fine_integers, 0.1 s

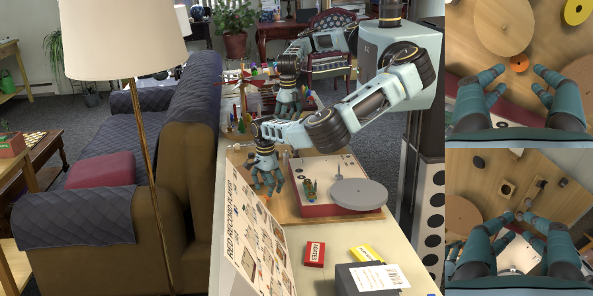R 339 -202 180, 1 -1 -100, -87 -50 0, 12, tips 18 -14 131, 19 14 131, -19 13 131, -19 -14 131. L 448 76 52, -1 0 -100, 57 -82 0, 43, tips 18 30 131, 19 -29 131, -19 -30 131, -19 30 131. Base. Camera 513 1294 772, 5 -91 -42, -100 -2 -10
33935,-20156,17995,27130,-15656,216,1168,1849,-1405,13124,1857,1383,13120,-1857,1331,13123,-1857,-1350,13130,44786,7556,5181,-29957,-9365,108,4328,1846,3000,13128,1857,-2947,13127,-1857,-2994,13112,-1857,3012,13129,0,0,0

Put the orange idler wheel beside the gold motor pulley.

33936,-20160,17987,27136,-15658,213,1195,1849,-1441,13137,1857,1437,13120,-1857,1321,13127,-1857,-1325,13148,44651,7527,3097,-29970,-9508,-12,4084,1846,2704,13126,1857,-2657,13126,-1857,-2701,13111,-1857,2721,13128,-3,-6,1
